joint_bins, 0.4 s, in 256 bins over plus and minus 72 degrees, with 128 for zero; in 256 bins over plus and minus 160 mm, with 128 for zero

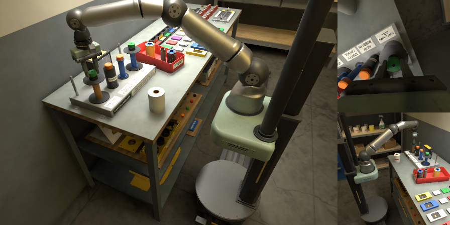R joints -5 53 30 50 -24 81 -129, 685 209 1046, 0 1 -100, 38 92 1, 36. Torso joints 536. Base. Camera 24 815 1546, 32 -67 -67, -91 -42 -1

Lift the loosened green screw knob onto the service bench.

128 128 128 127 128 129 128 113 128 128 128 128
